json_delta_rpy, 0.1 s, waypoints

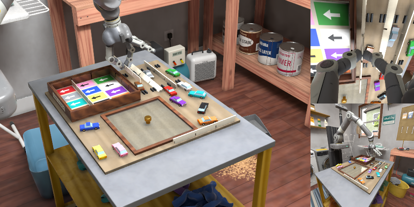R 657 162 115, 16 0 -99, 99 -1 16, 0, tips 0 -12 175, 30 126 155, 0 9 177, -30 126 155. Base. Camera -33 -1313 914, 42 74 -52, 86 -51 -4

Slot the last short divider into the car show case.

{"arm": {"position": {"x": -88.0, "y": 0.9, "z": -1.4}, "rotation": {"roll": -0.1, "pitch": -0.4, "yaw": 0.1}, "thumb": {"thumb_x": 0.0, "thumb_y": 14.8, "thumb_z": -7.1}, "index": {"index_x": 0.0, "index_y": 0.0, "index_z": -0.1}, "middle": {"middle_x": 0.0, "middle_y": -23.9, "middle_z": -12.8}, "ring": {"ring_x": 0.0, "ring_y": 0.2, "ring_z": -0.2}}, "base": {"forward": 0.2, "left": 0.0, "turn_left": 0.0}}
